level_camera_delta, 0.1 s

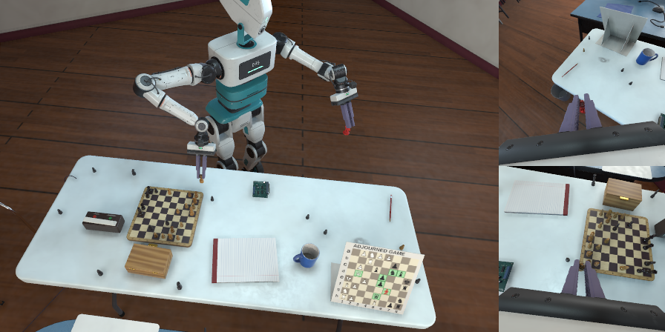R -189 1279 984, -4 88 -48, -100 1 9, 14. L 528 1074 1158, 33 80 -50, -83 0 -56, 13. Base. Camera 2173, 3 77 64, 100 -4 0

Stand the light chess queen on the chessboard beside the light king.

R501500500500500500486 L500500500500500500487 B458502454
